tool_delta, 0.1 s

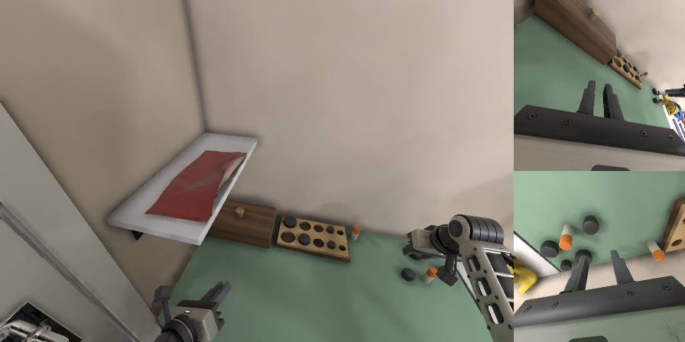R 462 518 335, 11 93 36, -96 0 28, 38. L -86 522 242, 45 37 81, 84 -49 -24, 15. Base. Head 0 34. Camera 614, 0 56 83, 100 0 0

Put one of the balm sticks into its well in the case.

R512465499503500508500 L500500500500500500500 E501500
